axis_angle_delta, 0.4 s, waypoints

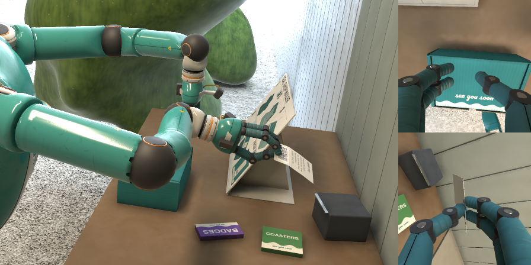R 676 -223 234, 91 -34 -23, 14 -27 95, 0, tips 0 -6 145, 12 7 146, -12 6 146. L 559 55 172, 4 4 -100, -41 -91 -5, 30, tips 0 24 146, 12 -23 147, -12 -23 147. Base. Camera 106 -1268 728, 32 87 -37, 95 -30 10

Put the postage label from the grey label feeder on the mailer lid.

right position: -14.9 1.9 2.7; rotation: -0.02 0.19 -0.98 16.4; thumb: 0.0 1.1 -0.6; index: 0.0 -0.7 -0.3; middle: 0.0 -1.0 -0.5
left position: 0.0 0.0 0.0; gripper: 3.0; thumb: 0.0 0.1 0.0; index: 0.0 0.0 0.0; middle: 0.0 0.0 -0.1
base: 0.0 0.0 0.0
